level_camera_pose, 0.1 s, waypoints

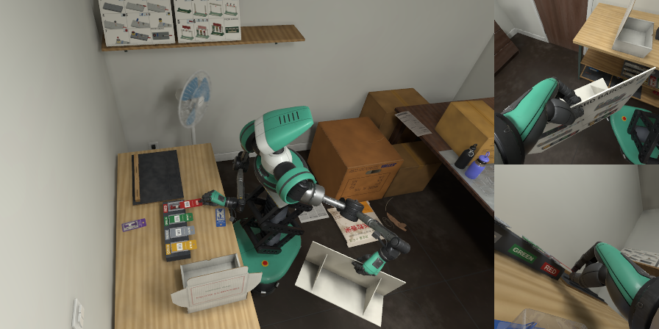R -153 1495 1150, -87 47 13, -48 -88 1, 0, tips 15 39 125, 16 55 126, 6 44 69, -10 41 61, -21 41 55. L 583 1325 715, -29 83 48, 52 -28 81, 0, tips 16 -39 124, 22 -52 126, 4 -52 125, -12 -50 122, -26 -47 108. Base. Camera 1553, 5 71 70, 100 -7 0
R462874537413547513452412501000t500500500i500500500m500500500r500500500l500500500 L646831429471583548552472581000t500500500i500500500m500500500r500500500l500500500 B500500500

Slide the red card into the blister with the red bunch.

R462874538413547512452412501000t500498500i500502500 Lt503474488i497519491m500503499r500501499l501501499
